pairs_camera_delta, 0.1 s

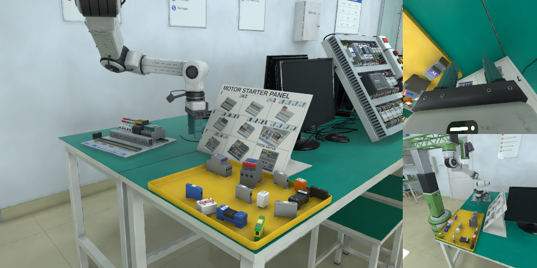R -23 -3 1172, 0 96 27, -33 -25 91, 57. Base. Camera 418, 0 -96 -26

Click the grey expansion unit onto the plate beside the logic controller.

position x=+37 y=+16 z=-50 rotation rx=+0.0 ry=-10.6 rz=-2.9 | base forward=+0 left=+0 turn_left=+0.0
